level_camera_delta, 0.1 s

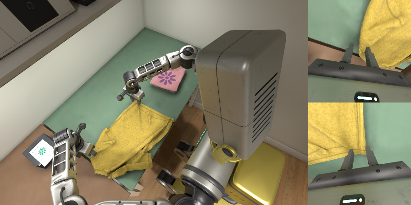R -123 790 477, 1 100 0, -84 0 55, 34. L -331 789 183, 13 99 -4, 94 -13 -31, 33. Base. Camera 1595, -2 86 51, 100 2 0

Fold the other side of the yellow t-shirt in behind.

R500509500 L500509500 B500500500
